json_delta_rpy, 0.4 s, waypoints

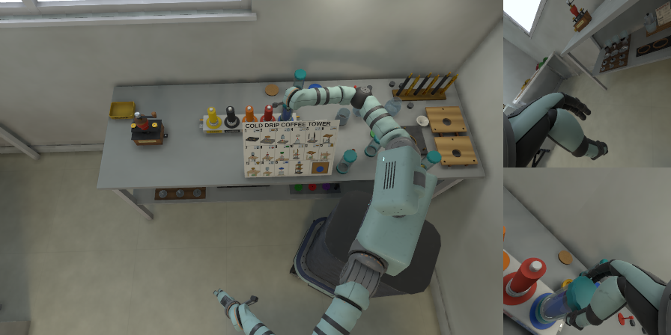R 582 -361 184, -1 -1 -100, 42 -91 0, 61, tips 12 4 104, 19 78 106, 4 78 105. L 434 492 -3, -1 0 -100, -99 13 1, 51, tips 13 -8 105, 18 -71 106, 4 -71 105. Base. Camera 317 466 1419, 19 -35 -92, -88 -47 -1

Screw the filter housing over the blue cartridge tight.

{"right": {"position": {"x": -1.4, "y": -0.4, "z": -0.9}, "rotation": {"roll": -0.5, "pitch": -1.3, "yaw": 13.3}, "grip": 0.82, "thumb": {"thumb_x": 0.8, "thumb_y": -4.4, "thumb_z": 0.0}, "index": {"index_x": -1.0, "index_y": 1.0, "index_z": 0.0}, "middle": {"middle_x": 0.0, "middle_y": 1.0, "middle_z": 0.0}}, "left": {"position": {"x": 0.2, "y": 0.1, "z": -0.2}, "thumb": {"thumb_x": 0.1, "thumb_y": -0.1, "thumb_z": 0.0}, "index": {"index_x": 0.0, "index_y": -0.6, "index_z": 0.0}, "middle": {"middle_x": 0.0, "middle_y": -0.1, "middle_z": 0.0}}, "base": {"forward": 0.1, "left": 0.0, "turn_left": 0.0}}
